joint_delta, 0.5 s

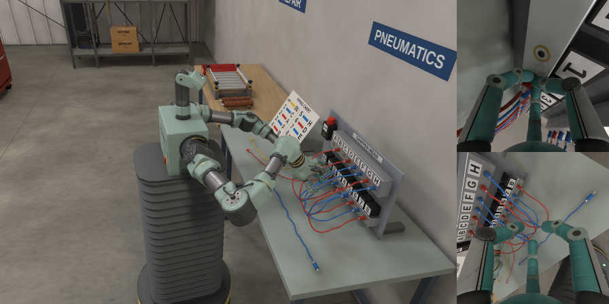R joints 145 85 -118 124 -124 96 10, 451 -433 327, 61 0 -79, -79 0 -61, 32, tips 0 -24 146, 21 12 147, -20 12 147. L joints 79 1 -110 55 17 -24 -30, 760 -110 92, 78 -48 -41, 63 55 55, 4, tips 0 6 140, 13 1 143, -11 -1 143. Torso joints 400. Base. Camera -202 -1344 1112, 27 81 -52, 96 -29 4

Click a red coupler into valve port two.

R498498499497501496501499t500500501i500500500m500500500 L501499497497503507497530t500519507i511488505m489488505 B500500500
